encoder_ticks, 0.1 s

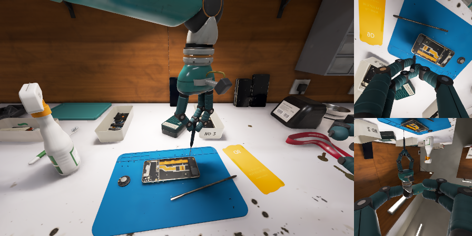R joints -15 49 3 120 -40 44 -5, 338 -223 932, 50 87 0, -87 50 -1, 33, tips 0 -26 130, 12 25 131, -12 24 131. L joints 96 22 -81 73 -92 81 -169, 487 -46 870, 0 0 -100, -50 86 0, 0, tips 0 9 145, 12 -7 147, -12 3 143. Torso joints 470. Base. Head -1 29. Camera 199 -1 1047, 88 -1 -48, -1 -100 0
1883,2610,2078,3409,1590,2547,1986,33,0,-26,130,12,25,131,-12,24,131,3139,2296,1129,2881,998,2970,128,0,0,9,145,12,-7,147,-12,3,143,470,0,0,2048,2041,2372

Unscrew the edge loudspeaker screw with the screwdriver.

1883,2610,2078,3409,1590,2547,1986,34,0,-26,130,12,25,131,-12,25,131,3135,2295,1126,2880,995,2966,128,0,0,-2,140,12,10,139,-12,6,142,470,0,0,2048,2041,2370
